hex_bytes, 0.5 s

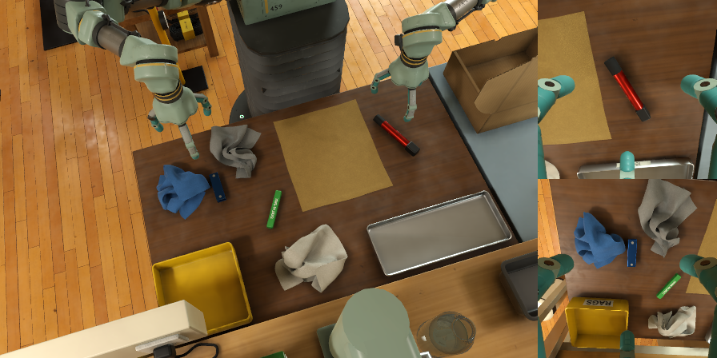R -256 881 534, 0 100 -1, 98 0 -18, 117, tips 0 -67 147, 58 33 147, -58 33 147. L 272 1000 686, 0 100 0, 78 0 63, 118, tips 0 67 147, 58 -33 147, -58 -33 147. Base. Camera 1953, -7 91 42, 100 7 0

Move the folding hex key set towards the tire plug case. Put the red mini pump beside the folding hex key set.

7818B3B9480C8105D06CB8008897FC7447907FB8BC7907FA7957A49848008008006A680077A80174A8657FF8B68657FF800800800
